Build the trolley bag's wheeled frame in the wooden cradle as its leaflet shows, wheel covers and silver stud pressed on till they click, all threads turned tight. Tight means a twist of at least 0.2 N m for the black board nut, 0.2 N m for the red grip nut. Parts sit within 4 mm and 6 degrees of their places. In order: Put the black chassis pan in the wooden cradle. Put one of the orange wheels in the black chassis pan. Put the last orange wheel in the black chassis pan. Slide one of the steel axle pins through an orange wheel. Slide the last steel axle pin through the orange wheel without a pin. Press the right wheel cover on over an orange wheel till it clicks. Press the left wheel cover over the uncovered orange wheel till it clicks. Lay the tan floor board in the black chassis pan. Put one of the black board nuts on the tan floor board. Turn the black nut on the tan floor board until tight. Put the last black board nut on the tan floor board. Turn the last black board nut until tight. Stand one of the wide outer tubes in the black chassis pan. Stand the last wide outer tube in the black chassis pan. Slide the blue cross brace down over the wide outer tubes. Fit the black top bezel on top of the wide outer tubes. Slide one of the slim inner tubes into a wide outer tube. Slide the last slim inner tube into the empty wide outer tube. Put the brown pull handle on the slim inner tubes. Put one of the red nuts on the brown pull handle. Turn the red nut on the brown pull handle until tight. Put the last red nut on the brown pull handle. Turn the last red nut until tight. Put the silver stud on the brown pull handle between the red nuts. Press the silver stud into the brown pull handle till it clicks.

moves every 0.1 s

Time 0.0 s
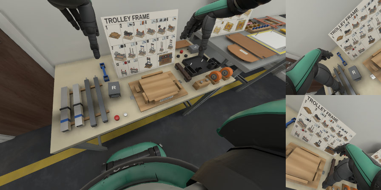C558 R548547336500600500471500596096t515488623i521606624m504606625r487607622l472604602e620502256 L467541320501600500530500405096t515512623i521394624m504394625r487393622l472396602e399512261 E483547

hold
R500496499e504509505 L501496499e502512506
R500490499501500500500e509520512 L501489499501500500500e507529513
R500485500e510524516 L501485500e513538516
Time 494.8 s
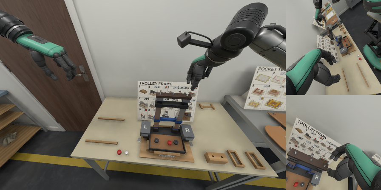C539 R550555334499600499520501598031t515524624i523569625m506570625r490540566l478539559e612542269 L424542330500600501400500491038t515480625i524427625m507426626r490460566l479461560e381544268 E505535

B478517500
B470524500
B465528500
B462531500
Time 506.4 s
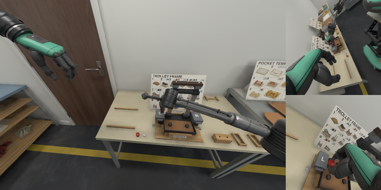C539 R527609350498600508528493596008t515531624i516564625m507545563r490542556l478542551e596565279 L425542330501600501400501491038t515480625i524427625m507426626r490460566l479461560e381544268 E505535

R459529519506504520500e479522503
R458530519506504520500e476524502
R458529519506504520500
R458529519506505520500
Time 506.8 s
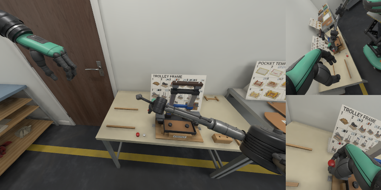C539 R509621358472595516535494593008t515531624i516564625m507545563r490542556l478542551e586573280 L424542330501600501400501491038t515480625i524427625m507426626r490460566l479461560e381544268 E505535

R459530519506505520500
R459530519507504520500
R459529519507504520500e464521497
R461529518506504518500e461518497
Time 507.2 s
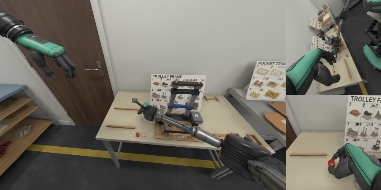C539 R492633366449582525542498591008t515531624i516564625m507545563r490542556l478542551e573583279 L425542330501600501400501491038t515480625i524427625m507426626r490460566l479461560e381544268 E505535

R469527515505504514500e464514496
R479527510504503510500
R489525505502501506500
R495525501t503516495r500501499
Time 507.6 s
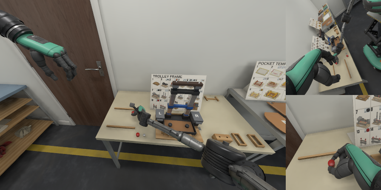C539 R482644371438572531546501589008t515531624i516564625m507545563r490542556l478542551e561588277 L425542330501600501400501491038t515480625i524427625m507426626r490460566l479461560e381544268 E505535

R499523500
R500521500501501500500
R501516500
R500511500
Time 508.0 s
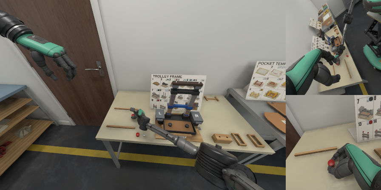C539 R482652371438572532546501589008t516531624i516564625m507545563r490543556l478542551e555590275 L425542330501600501400501491038t515480625i524427625m507426626r490460566l479461560e381544268 E505535

R500505499
R500502499
hold
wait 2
Rt501508498i501492498
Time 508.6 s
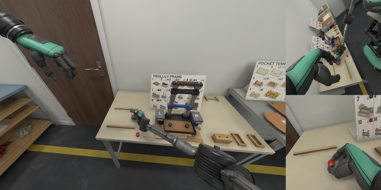C539 R482654371438572532546501589008t516531624i516564625m507545563r490543556l478542551e554590275 L424542330501600501400501491038t515480625i524427625m507426626r490460566l479461560e381544268 E505535

Rt500499500i500499500
Ri500501500
Rt500499500i500501500
Rt500499500i500502500
Rt500498500i500503500
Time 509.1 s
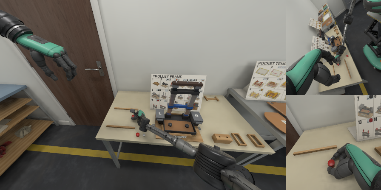C539 R482653371438572532546501589012t516529624i516566625m507545563r490543556l478542551e554590275 L424542330501600501400501491038t515480625i524427625m507426626r490460566l479461560e381544268 E505535

Rt500491500i500508500m500499504r500499504l500499503
Rt499492500m500500506
Rt499494500i499505500m500500506r500498507l501498506
Rm500500506
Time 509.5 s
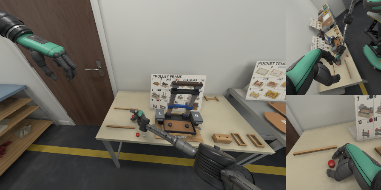C539 R482653371438572532546501589023t515521624i516574625m507544569r490541560l478540555e554590275 L424542330501600501400501491038t515480625i524427625m507426626r490460566l479461560e381544268 E505535

Rm500499505r500501503l500500503
Rt500499500r500500502l500500502
Rr500500502l500500502
Rm500500501
R502498499r500499501
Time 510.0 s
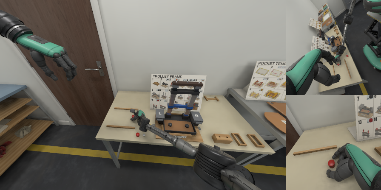C539 R482653371438572532546501589024t515519624i515574625m507543574r490541565l478540559e554590275 L425542330501600501400501491038t515480625i524427625m507426626r490460566l479461560e381544268 E505535

R505495498r500499501
R507492497
R508490496e517498501
R510488494
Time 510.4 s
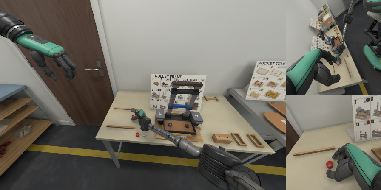C539 R484651370438572532546501589024t515519624i515574625m507543574r490540566l478540559e559590275 L424542330501600501400501491038t515480625i524427625m507426626r490460566l479461560e381544268 E505535

R513484493
R515483491
R515483492
R511487493
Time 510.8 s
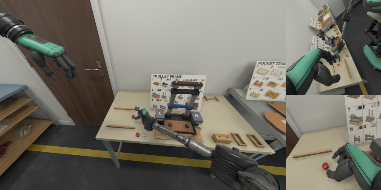C539 R490644367438572532547500588024t515519624i515574625m507543574r490540566l478540559e569590273 L424542330501600501400501491038t515480625i524427625m507426626r490460566l479461560e381544268 E505535

R505493497500499500500
hold
hold
hold
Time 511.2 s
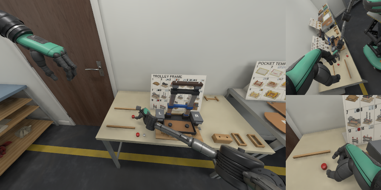C539 R491643366438572532546500589024t515519624i515574625m507543574r490540566l478540559e571590273 L424542330501600501400501491038t515480625i524427625m507426626r490460566l479461560e381544268 E505535

R503486500498500496500
R507471501495500492500e510482514
R510456502493500487500e512473520
R512451501492500484500e509470521
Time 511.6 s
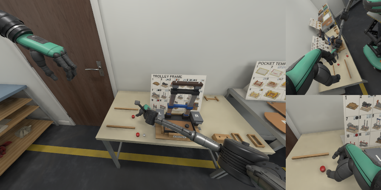C539 R493633367445579528546501589024t515519624i515574625m507543574r490540566l478540559e574584277 L424542330501600501400501491038t515480625i524427625m507426626r490460566l479461560e381544268 E505535

R513447500492499483500e505469521
R515447500491499483500e502468520
R517448498491500483500e501467519
R519449496491500483500
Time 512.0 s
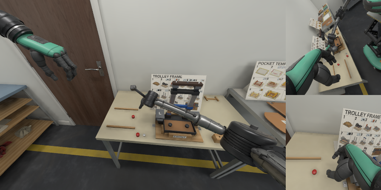C539 R500613366464592518546501589024t515519624i515574625m507543574r490540566l478540559e576572285 L425542330501600501400501491038t515480625i524427625m507426626r490460566l479461560e381544268 E505535

R523452494491500483500
R525453492491500483500
R527456490491500483500
R526460489491500484500
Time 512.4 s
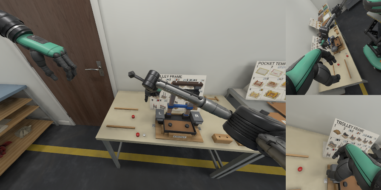C539 R510595362486599506546501589024t515519624i515574625m507543574r490540566l478540559e577561290 L424542330501600501400501491038t515480625i524427625m507426626r490460566l479461560e381544268 E505535

R523467491493500486500
R517475493495500490500e501480505
R510486496497500494500
hold
